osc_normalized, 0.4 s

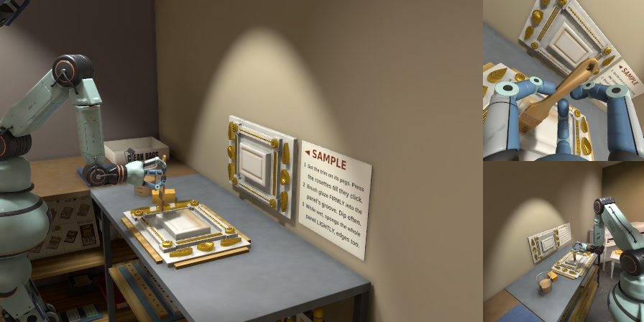R 481 -237 209, 99 1 -12, 3 -98 18, 21, tips 0 -22 133, 12 13 131, -14 8 131. Base. Camera -118 -1899 755, 46 84 -27, 88 -48 1

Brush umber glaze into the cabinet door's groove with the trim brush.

[0.000, -0.001, -0.007, 0.001, -0.002, -0.019, 0.92, 0.000, 0.000, 0.000, 0.000, 0.000, 0.000, 0.000, 0.000, 0.000, 0.000, 0.000, 0.000]
